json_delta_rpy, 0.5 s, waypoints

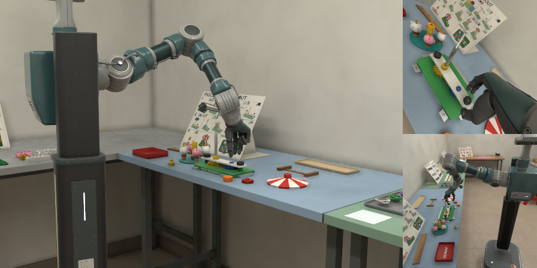R -21 -581 89, 1 -1 -100, 61 -79 1, 43, tips 15 18 124, 24 76 126, 6 76 125, -10 40 66, -21 39 60. Base. Camera -1556 307 424, 89 -44 -15, -44 -90 0

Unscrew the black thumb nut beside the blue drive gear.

{"arm": {"position": {"x": -7.9, "y": -22.0, "z": -6.7}, "rotation": {"roll": 0.2, "pitch": 0.2, "yaw": -35.3}, "grip": 0.44, "thumb": {"thumb_x": 0.1, "thumb_y": -0.2, "thumb_z": 0.0}, "index": {"index_x": 0.0, "index_y": -0.6, "index_z": -0.7}, "middle": {"middle_x": 0.2, "middle_y": 0.4, "middle_z": 0.0}, "ring": {"ring_x": -0.2, "ring_y": 0.7, "ring_z": -0.8}, "little": {"little_x": 0.2, "little_y": -0.5, "little_z": 0.3}}, "base": {"forward": 0.0, "left": 0.1, "turn_left": 0.0}}
